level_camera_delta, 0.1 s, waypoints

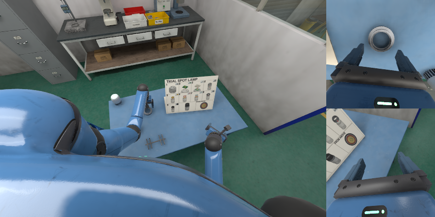R 356 689 258, 50 64 58, 75 0 -66, 94. L -141 794 511, 0 100 0, -99 0 -11, 91. Base. Camera 849, 0 85 53, 100 0 0

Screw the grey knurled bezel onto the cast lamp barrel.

R499499500501500500500 L500510490501502500487 B500500500
